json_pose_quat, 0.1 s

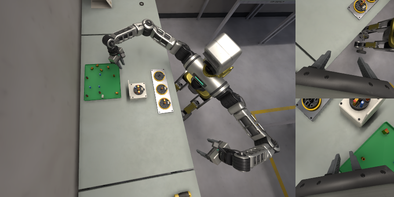R 419 -441 94, -14 31 -94, 91 42 0, 29. L 379 306 177, 0 -42 -91, -100 -1 0, 84. Base. Camera 700 60 953, -29 -21 -93, -77 63 10
{"right": {"position": [0.419, -0.441, 0.094], "rotation": [0.148, -0.532, -0.828, -0.095], "gripper": 0.029}, "left": {"position": [0.379, 0.306, 0.177], "rotation": [0.151, 0.692, -0.689, 0.153], "gripper": 0.084}, "base": [0.000, 0.000, 0.000]}

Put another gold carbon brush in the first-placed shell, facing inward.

{"right": {"position": [0.454, -0.489, 0.091], "rotation": [0.122, -0.659, -0.734, -0.111]}}
